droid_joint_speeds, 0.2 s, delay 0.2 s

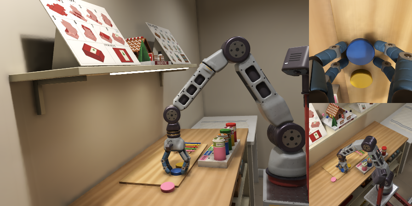R joints -17 22 115 0 43 17, 765 145 29, 0 0 -100, 100 0 0, 50, tips 18 -32 147, 18 33 147, -18 33 147, -18 -33 147. Torso joints 329. Base. Camera 376 1289 467, 37 -92 -11, -93 -37 -9

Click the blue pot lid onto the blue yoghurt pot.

[0.00, 0.00, 0.00, 0.00, 0.00, 0.00, 0.68, 0.000, 0.003, -0.004, 0.000, -0.001, -0.004, 0.000, -0.003, -0.004, 0.000, 0.004, -0.005, 0.000, 0.000, 0.000, 0.00]
